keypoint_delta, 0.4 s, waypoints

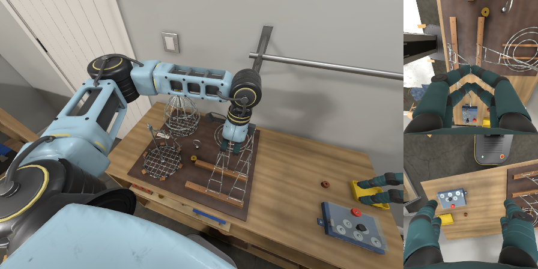R 403 317 75, 0 100 0, -87 0 50, 112, tips 19 -66 131, 19 66 131, -19 66 131, -19 -66 131. L 94 408 279, -1 100 -3, 34 4 94, 0, tips 19 7 131, 19 -7 131, -19 -4 131, -19 7 130. Base. Head 30 50. Camera 666, 0 77 64, 100 0 0

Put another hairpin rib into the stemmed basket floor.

R500500500499500500499500500 L500482499500499503500500503t500487493i500521489m500518489r500483490 B500500500 E499500
